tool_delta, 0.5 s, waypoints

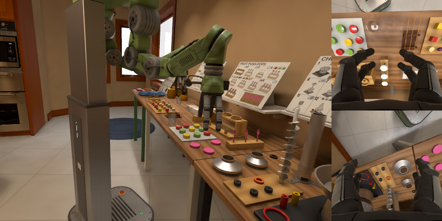R 153 177 609, 0 100 0, 6 0 100, 126, tips 18 -74 147, 18 74 147, -18 74 147, -18 -74 147. L 111 173 1335, 0 100 0, -25 0 97, 56, tips 18 36 147, 18 -36 147, -18 -36 147, -18 36 147. Base. Camera 415, 1 24 97, 100 -5 0

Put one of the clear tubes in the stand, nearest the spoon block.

R500500500500500499500i500500500m500500500 L552449534500501501501t500501500i500500500m500500500r500500500
